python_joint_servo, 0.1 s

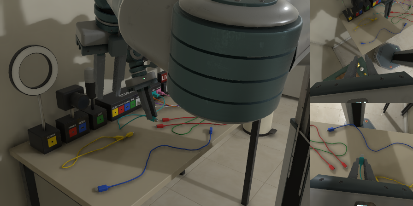R joints 20 46 -36 105 70 -97 -100, 418 -288 860, -28 26 -92, 67 75 1, 18. L joints 80 57 -75 130 87 -79 10, 506 194 1161, 16 -31 -94, -89 -46 0, 28. Torso joints 875. Base. Camera 397 849 1425, 1 -91 -41, -100 -1 0
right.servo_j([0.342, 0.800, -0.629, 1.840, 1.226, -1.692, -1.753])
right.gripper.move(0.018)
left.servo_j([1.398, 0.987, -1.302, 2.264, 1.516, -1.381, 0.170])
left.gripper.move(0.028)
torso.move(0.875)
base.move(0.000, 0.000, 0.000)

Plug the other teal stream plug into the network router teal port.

right.servo_j([0.098, 0.986, -0.433, 1.890, 1.326, -1.495, -1.600])
right.gripper.move(0.000)
left.servo_j([1.398, 0.986, -1.302, 2.262, 1.517, -1.382, 0.168])
base.move(0.000, 0.000, 0.001)
